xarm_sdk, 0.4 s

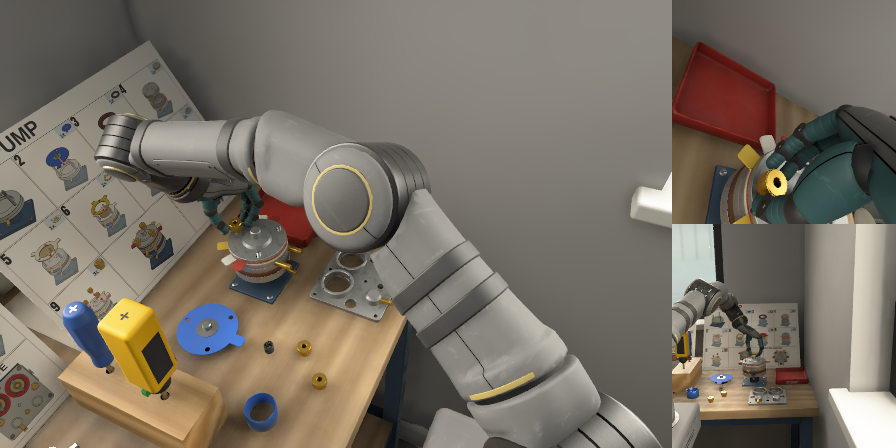R 535 -233 107, 0 1 -100, -50 -87 0, 21, tips 13 22 105, 20 56 106, 6 56 105. Base. Camera 143 204 638, 33 -64 -69, -90 -43 -3
arm.set_servo_cartesian([534.7, -233.1, 106.7, -179.8, 0.4, -29.7])
arm.set_gripper_position(223)
arm.move_thumb(12.8, 22.3, 104.7)
arm.move_index(19.9, 56.1, 105.7)
arm.move_middle(5.8, 56.0, 105.2)
base.move(0.0, 0.0, 0.0)

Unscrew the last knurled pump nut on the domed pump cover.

arm.set_servo_cartesian([534.5, -233.1, 106.8, -179.8, 0.5, -29.7])
arm.set_gripper_position(0)
arm.move_thumb(12.9, 30.2, 103.1)
arm.move_index(19.6, 49.2, 104.6)
arm.move_middle(5.4, 50.8, 104.1)
